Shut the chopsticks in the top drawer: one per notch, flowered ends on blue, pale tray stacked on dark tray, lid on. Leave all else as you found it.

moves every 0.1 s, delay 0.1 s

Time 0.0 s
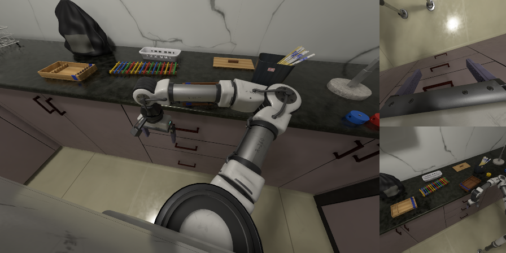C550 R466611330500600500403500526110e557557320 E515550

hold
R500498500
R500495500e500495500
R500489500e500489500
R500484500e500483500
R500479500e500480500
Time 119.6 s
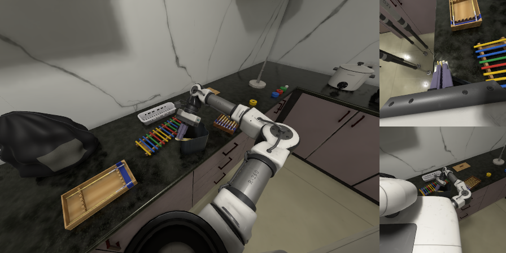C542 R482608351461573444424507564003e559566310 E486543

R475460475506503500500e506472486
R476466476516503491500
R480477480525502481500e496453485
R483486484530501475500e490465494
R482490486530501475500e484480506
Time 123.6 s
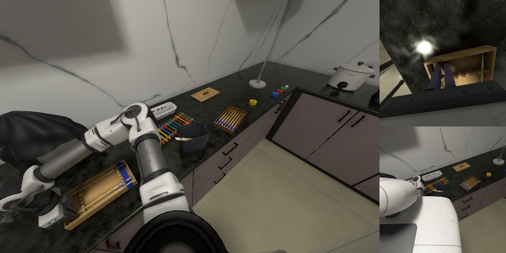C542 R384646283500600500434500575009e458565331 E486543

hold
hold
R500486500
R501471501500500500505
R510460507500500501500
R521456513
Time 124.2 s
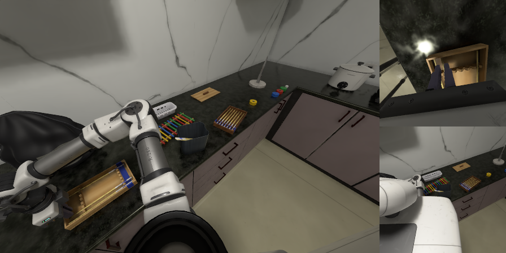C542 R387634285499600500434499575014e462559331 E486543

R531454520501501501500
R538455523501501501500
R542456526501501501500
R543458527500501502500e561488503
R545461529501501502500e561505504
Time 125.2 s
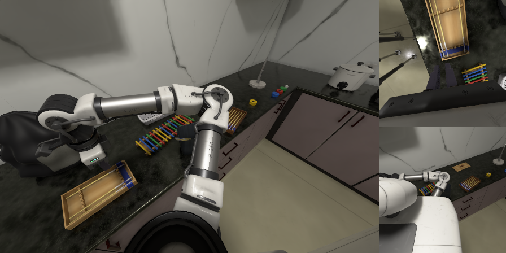C542 R430596313493600504436493577014e523551330 E486543

R554481534501501501500
R554484535501502502500
R555488535501502502500
R556491536501501502500e548512467
R556493535501501501500e544504463
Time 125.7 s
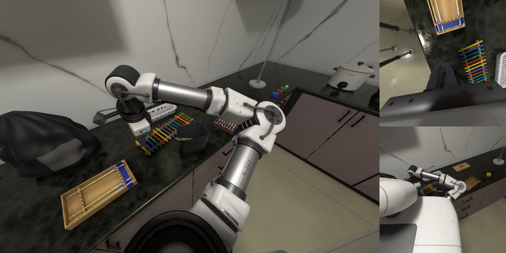C542 R459588331489599505438489578014e552557315 E486543

R555495535502501502500e538498460
R555497535502501502500e532506465
R552498533501502502500e524511473
R541499526e517503478
R528500518501501500500e510492482
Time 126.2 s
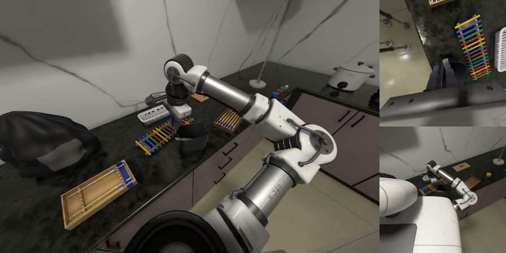C542 R486586348485599507441485579014e567559298 E486543

R515500510e506492488
R507500505e502496495
R502500502500500500500
hold
hold
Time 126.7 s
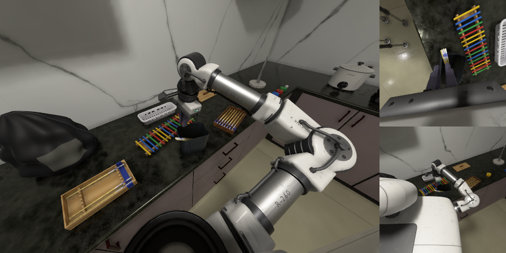C542 R490586351485599508441485579014e569557295 E486543

hold
R500513505493498509500
R500526511486496519500
R501534516481495526500
R501535516480495527500
R501530514482496524500
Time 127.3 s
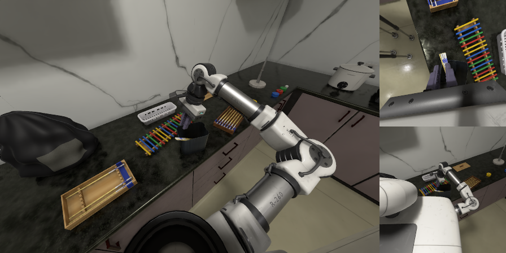C542 R490599356454587483441485579014e569579298 E486543

R501522511486496519500
R501513507492498512500
R500506503496499505500
R500502500499500501500
hold
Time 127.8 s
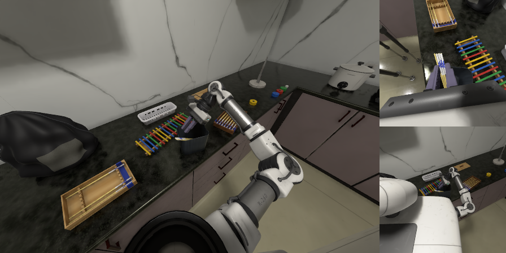C542 R491605360439573469441485579014e567590301 E486543

R500500500
hold
R500500499501501501500
R499504494507508506500
R498508487513516513500
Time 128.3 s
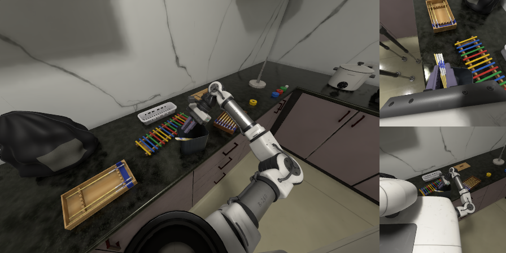C542 R490606359436572474445480581014e569593297 E486543

R498509482517522518500
R497508482518523519500
R493507489513516513500
R488508496506507506500
R488509501
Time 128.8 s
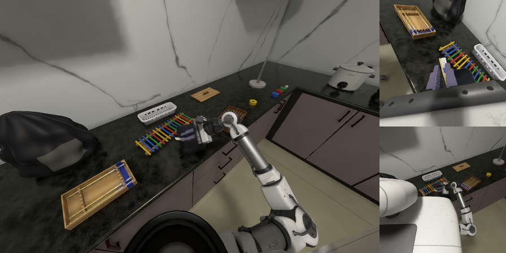C542 R487611352418556513479450584014e573616271 E486543

R491507502500500500486
hold
hold
R500500500
hold
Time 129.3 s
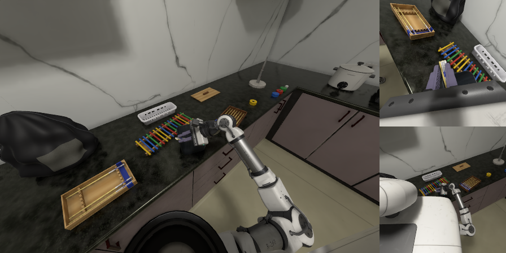C542 R485612353418556513479450584004e572617271 E486543

hold
hold
hold
R494490493498498499500
R488478486495494496500
R481469475489485487500
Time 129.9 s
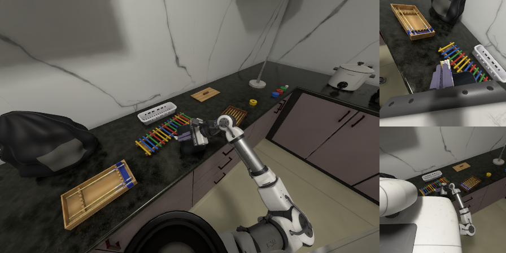C542 R483608350419558508475453585003e573613274 E486543

R478466468484478479500
R480471469490480469500
R485479475501486462500
R488487479510490459500e478408535
R488491482513492461500
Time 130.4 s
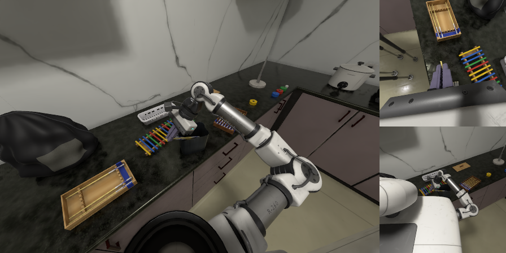C542 R474595337458589483438485577003e568570300 E486543

R475494481511495471500
R458497477507498483500
R447501473504500492500
R443503471
R441506470501501500500e446494535
